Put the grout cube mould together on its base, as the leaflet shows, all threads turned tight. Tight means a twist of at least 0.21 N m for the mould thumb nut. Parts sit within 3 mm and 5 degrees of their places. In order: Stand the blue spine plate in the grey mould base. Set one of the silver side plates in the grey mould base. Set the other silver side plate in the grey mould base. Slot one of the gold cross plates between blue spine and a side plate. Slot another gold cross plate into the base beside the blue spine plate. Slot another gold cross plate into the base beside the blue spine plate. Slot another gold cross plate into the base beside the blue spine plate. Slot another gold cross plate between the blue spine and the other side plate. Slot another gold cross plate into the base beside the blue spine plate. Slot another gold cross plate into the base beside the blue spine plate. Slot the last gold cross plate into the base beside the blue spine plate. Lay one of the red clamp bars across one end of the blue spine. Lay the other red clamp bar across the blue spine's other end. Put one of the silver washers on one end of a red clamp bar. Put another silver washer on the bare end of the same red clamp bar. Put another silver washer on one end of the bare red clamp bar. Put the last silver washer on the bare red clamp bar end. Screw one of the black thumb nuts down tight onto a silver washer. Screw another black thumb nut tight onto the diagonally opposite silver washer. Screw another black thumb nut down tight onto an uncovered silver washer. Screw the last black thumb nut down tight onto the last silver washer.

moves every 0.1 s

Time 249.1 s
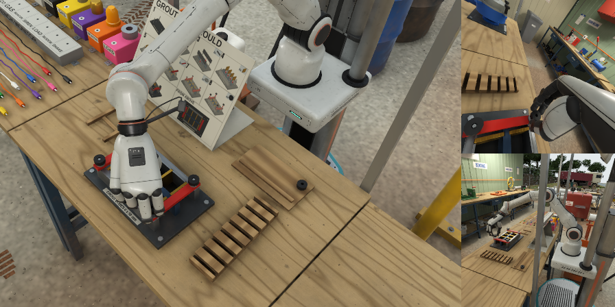C550 R467729398503600497518497402020t521544676i534584679m509587678r485561580l469560572e524628498

R500506501
R500503501
Rt500509498
hold
hold
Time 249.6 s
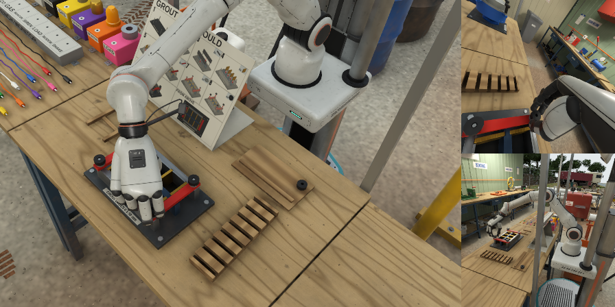C550 R467731398502600497518497402020t521544676i534584679m509587678r485561580l469560572e524629498

R500501497502500501500t500506499i499496499m500497499
R502501492504500502500t500501500i500499500m500499500
R508501491504500502500t500500499i500501500m500501500
R515501490t500501499i500503500m500504500
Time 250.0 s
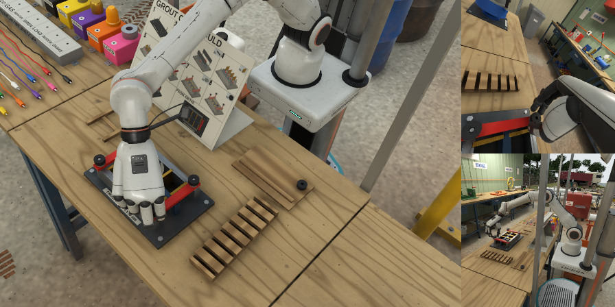C550 R469731396500600502517502402028t520536677i534583678m509587678r485561580l469560572e524630496

R515500487t501503499i500504500m500504500
R510499483t501505499i500504500m500504500
R502499482t500506498i500508500m500505500r500498503l501498503
R493498483t497507498i500508500r501496505l500498504
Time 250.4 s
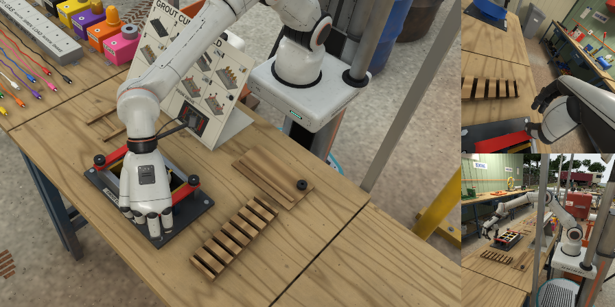C550 R472732390501600503517503402036t528535677i534591678m509593677r485559582l469558574e526631493

R485498489t493507498r500498508l501497508
R481498495t489507499i500501500r500499506l500499505
R479498504t487506499l500500504
R480499513t484497501r500500503l501500502
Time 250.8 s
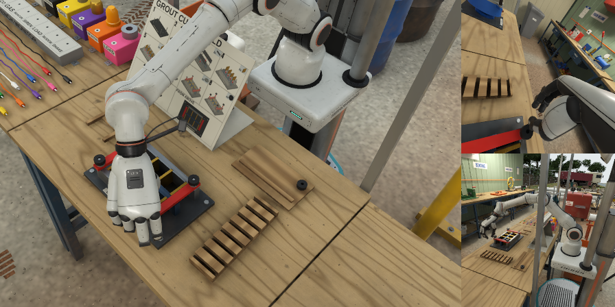C550 R466731387500600502517502401022t524550674i534594678m509594677r486558589l469557581e522636490

R489501520t488490502r500500503l501500502
R499501521499499500500t492486503r500500503l501500502
R509500517t498488502r500500503l500500502
R514499512t503495501
